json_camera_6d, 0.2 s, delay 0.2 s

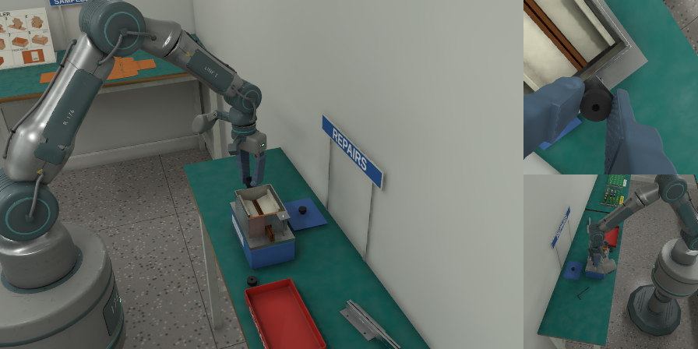R -41 11 1392, 3 85 53, -78 -31 54, 25. Base. Camera 898, -3 -85 -53
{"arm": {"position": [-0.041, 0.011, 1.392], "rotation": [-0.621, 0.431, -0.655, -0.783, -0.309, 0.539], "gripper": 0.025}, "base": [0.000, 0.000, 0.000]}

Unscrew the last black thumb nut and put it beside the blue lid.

{"arm": {"position": [-0.043, 0.013, 1.389], "rotation": [-0.342, 0.508, -0.790, -0.939, -0.153, 0.308], "gripper": 0.000}, "base": [0.000, 0.000, 0.000]}
